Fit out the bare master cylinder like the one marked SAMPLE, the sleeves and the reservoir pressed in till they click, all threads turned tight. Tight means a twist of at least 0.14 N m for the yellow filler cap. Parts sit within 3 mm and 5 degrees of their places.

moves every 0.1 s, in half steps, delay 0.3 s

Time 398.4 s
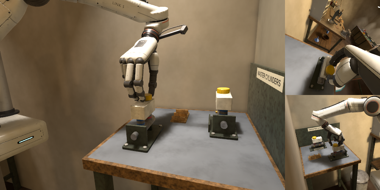C513 R503533395499600501458500409049t521531677i533601678m509601678r486558591l470554583e417438392

R498496501499402496500
R498496501499402496500
R498496499499402498500
R498496499501412498500
R496496499501420498500
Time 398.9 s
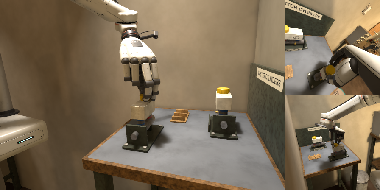C513 R504533395498600500548501412049t521531677i533601678m509601678r486557594l470555584e394424385

R498496499501430498500
R498496499503442497500
R499496498503452497500
R499496498501458498500
R499496498501462498500
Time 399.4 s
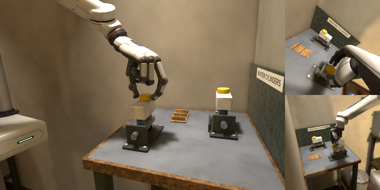C513 R503533395498600499596502471049t521531677i533601678m509601678r486557594l470555584e382419377

R499496498501470498500
R499496498502480499500
R499496498502488499500
hold
hold
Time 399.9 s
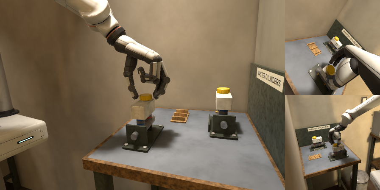C513 R504533395499600499600501506049t521531677i533601678m509601678r486557594l470555584e381419375

hold
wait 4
Rt500506500i500496500m500495500
Ri500491500
Ri500491500m500495500
R499498498t500499500i500496500m500495500
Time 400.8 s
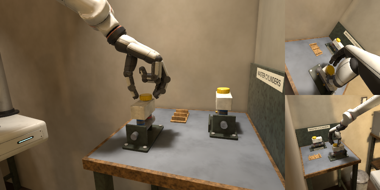C513 R504532395499600500600501509049t521531677i533601678m509601678r486557594l470555584e381419375

Rt500501500i500501500m500499500
Rt500507499i500499500m500498499r500500499l501500499
R498498499500506500500t501514497i499496499m500497498r500500496l501500496
R498498499500514500500t501517496i499494498m500495498l501501496
R498498501500522500500i499494498r500500496l501501496
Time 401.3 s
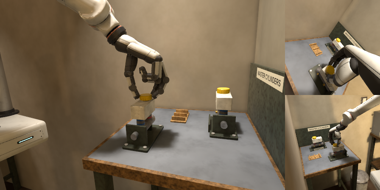C513 R504532395499600500600501509039t521534677i534594678m509594678r486557594l470555584e381419375

R500498500500530500500t502515497i499493499m500494499r500500496l501501496
R499498498499538498500r500500496
R499498498499544498500r500501496l500501497
R499498498500552500500i499493498r500501496l500501497
R499500498498564501500
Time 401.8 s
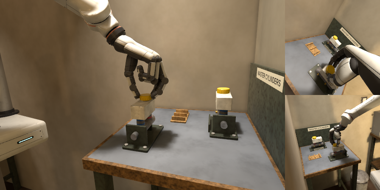C513 R504532395498600500599502489034t521537676i533593678m509593677r486557588l470557578e381419376

R499500498498576501500r499501496l500501497
R500498500498586501500
R499500498498592501500
R499500498498598501500r500502498l500501499
R498500499499596502500
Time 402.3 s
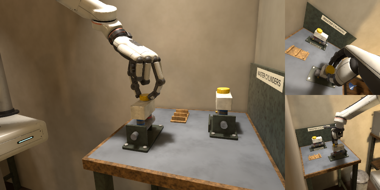C513 R504532395499600501576501435034t521537677i533592678m509592678r486558582l470558574e389422382

R498500501499596502500
R500500500501598502500t502516496m499495498r499502499
R500500500501598502500
R498500499501596502500
R498500499501596502500
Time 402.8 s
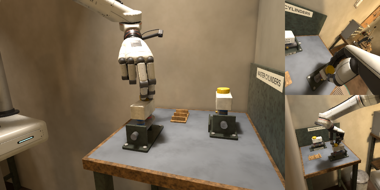C513 R503532395500600500494500400034t521537677i533592678m509592678r486560580l469559573e412434392

R498500499502596501500
R498500501502598501500
R498500501502596501500
R498500501502592501500
R498500501504584501500
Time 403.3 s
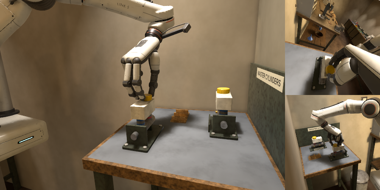C513 R503532395500600499417500445034t521538676i533593678m508593678r485561579l469560572e431451390

R498500501504582499500
R498498501502576499500
R498498501502562499500
R498498501504546499500
R498498501503526497500
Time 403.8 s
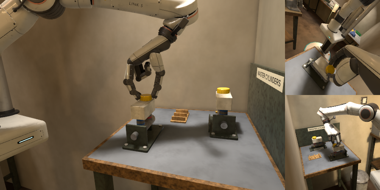C513 R504533395499600499403499524034t521538676i533593678m508593677r485561579l469560572e435454380

hold
R496498501502502499500
hold
Rt501513497
Rt501506499i500496499m500497499
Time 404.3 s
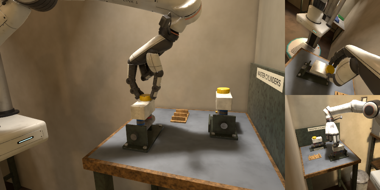C513 R504533395499600499414500551034t522538676i534593678m508593677r485561579l469560572e433451377

Rt500499500i500501500m500501500
hold
Rt500499500i500502500m500502500
R498498499499490498500t500499500i500502500m500503500
R498498499499476498500t500497500i500504500m500504500
R496498499500456500500t499495500i500506500m500506500r500499502l500500503
R496500499500438500500t499496500r500497509l501497507
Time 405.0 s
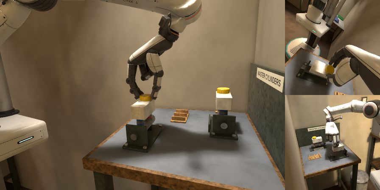C513 R504533396499600500414499550038t522536677i534595678m508594677r485561579l469560572e433451377

R498500501498426501500t499498500r500498506l500498505
R498500499498420501500r500499504l501497507
R496500499496416501500r501498505l501499505
R495498497496410501500m501501500l502498504
R496498499496404501500r500498504l501500503
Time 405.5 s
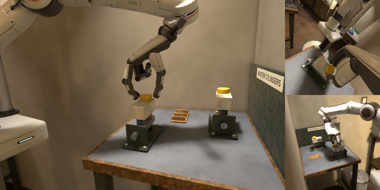C513 R504533395500600501400500499049t521531677i534601678m508601677r486558586l469557578e435455385

R496496499498402499500r500500503
R496496499498404499500
R497496497498404499500r500501502
R498496499498404499500
R498496501498402499500
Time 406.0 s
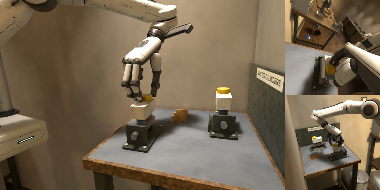C513 R504533395499600501438500422049t521531677i534602678m509602678r486556592l470556584e422443392

R498496501499404498500
R498496499499404498500
R498496499499402496500
R498498499501402496500
R496496499501408498500
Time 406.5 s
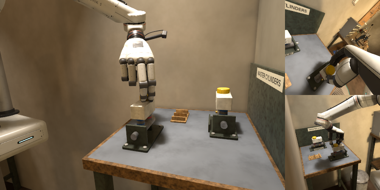C513 R504533395498600500525501403049t521531677i534602678m509602678r486557594l470556584e401427388

R496496501501418498500
R498496501501426498500
R498496499501438498500
R499496496503450497500
R499498496503456497500
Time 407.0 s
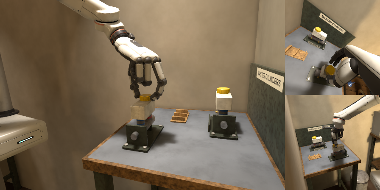C513 R504533395498600499590502456049t521531677i534602678m509602678r486557594l470556584e384420378

R499498498501462498500
R498496499502468499500
R499496498502478499500
R499496498501484498500
hold
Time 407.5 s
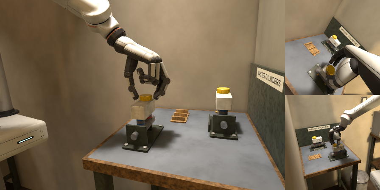C513 R504533395499600499600501500049t521531677i534602678m509602678r486557594l470556584e381419375

hold
hold
Rt500506500i500494500m500495500
Rt500511500i500490500m500490500
Rt500504500i500498500m500499500
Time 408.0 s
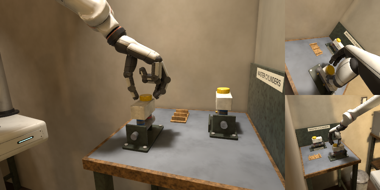C513 R504533395499600499600501510049t521531677i534602678m509602678r486557594l470556584e381419375

R499498498t501507498i499499499m499499499r500501497l500500497
Rt501512496i499498498m499499498r500500496l501500496
Rt501514497r500500496l501501496
R499496498502506499500t501515497i500495499m500495499r500500496l501501496
R501496498502514499500r500500496
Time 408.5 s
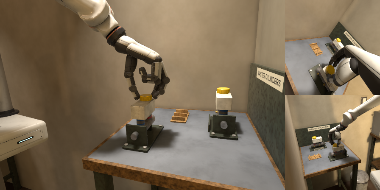C513 R504533395499600499600501509038t521536676i533595677m509596677r486557591l470556582e381419375

R502498499500522500500r499500496l500501497
R500498500500530500500r499501496l500501497
R501498498500538500500r500501496l500501497
R501498498500544500500r500501496l500501497
R501498498498550501500t503513497r500501497l500501497
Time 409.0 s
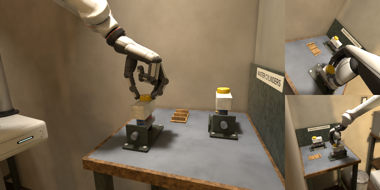C513 R503533395499600501599501490034t521538676i534594677m509594676r486558584l470558576e381419375

R501498498498564501500r499501497
R501498498498578501500r499502498l500501498
R501498498498586501500
R501498498498592501500r500502499
R501498498498596501500r500502499
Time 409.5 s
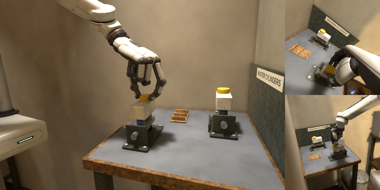C513 R503533395499600501576502435035t522538676i534594677m509594676r486559580l469560572e386421380

R499498498499598502500
R499498496499598502500
R499498496499598502500
R499498496499596502500t502515497i499495499m500496499
R499498496501598502500
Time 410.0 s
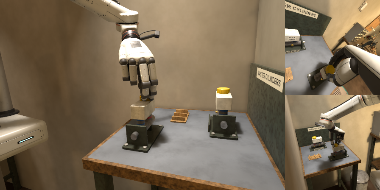C513 R503533395500600500495500400034t521538676i534594677m509594676r486561579l469560572e407431390

R499500496501598502500
R497500497501598502500i499494499
R498500499502598501500t503515497
R498500499502596501500
R498500499502594501500t503514497
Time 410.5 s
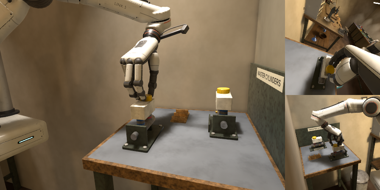C513 R504533395500600499423500437034t521538676i534594677m509593677r486561579l469560572e428448392

R496500499502586501500
R496500499502582501500
R498500499502578499500t508514497m500494498
R497500497502564499500
R496498499504546499500
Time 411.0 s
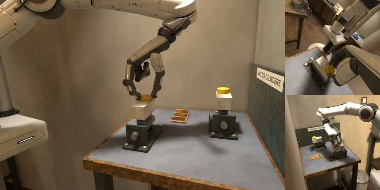C513 R504533395499600499401499516033t517539676i534594678m509593677r486561579l469560572e436455382

R496498501504528499500
R496498499502512499500t510514497m499495499
hold
hold
Ri498493498m500498499
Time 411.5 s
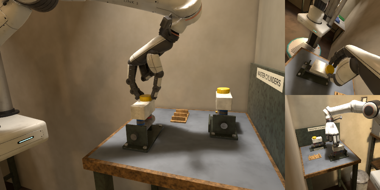C513 R504533396499600500414499551033t518539676i534594678m509592676r486561579l469560572e433452377

Rt504507499i499497500m500499500
Rt499500500i501500500m500501500
Rt499499500i500501500m500501500
Rt500499500i500502500m500502500
Rt501498500i500503500m500503500
R498496499t501497500i500503500m500504500
R496480499t502490500i500508500m500510501r500499502l500499502
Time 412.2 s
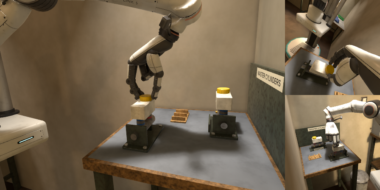C513 R504533396499600500414499551036t517537677i534596678m508593677r486561579l469560572e433451377

R496462499t503486500i500513500m501515501r500497509l501497508
R489450499t502488500i500512500m501513501r500498507l501498505
R480446498m501508500r500496507l501498508
R463432496t501497500m500503500r500497505l501499506
R448422495t501499500
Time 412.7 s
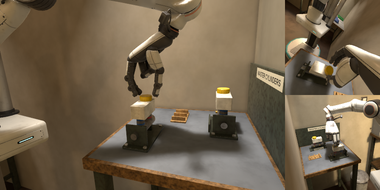C513 R503528395499600500414499551061t520525677i534607678m509607678r486559585l469557577e432449376

R443418496r500500503
R443428496r500501502l501499501
R455454497r500501502
R468474497499498502500r500501502
R482492497
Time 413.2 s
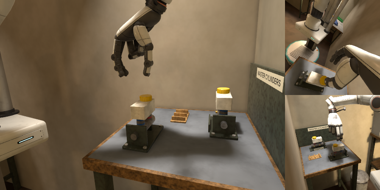C513 R493508394500600500414500551070t521521677i534612678m509612678r486556592l470556584e418436375

R492498500501500502500
R496500499
hold
hold
hold
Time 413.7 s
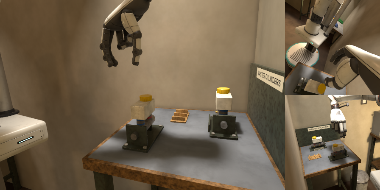C513 R487504394500600500414500551070t521521677i534612678m509612678r486557594l470555584e415434375

hold
hold
hold
hold
hold
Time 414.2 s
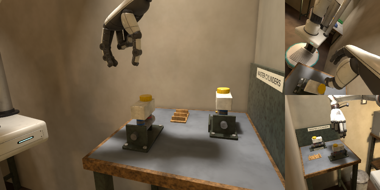C513 R487504394499600500414499551070t521521677i534612678m509612678r486557594l470555584e415434375

hold
hold
hold
hold
hold
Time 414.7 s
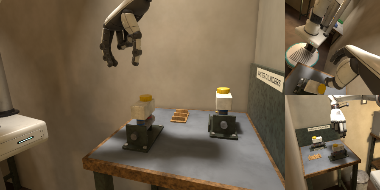C513 R487504394499600500414499551070t521521677i534612678m509612678r486557594l470555584e415434375

done
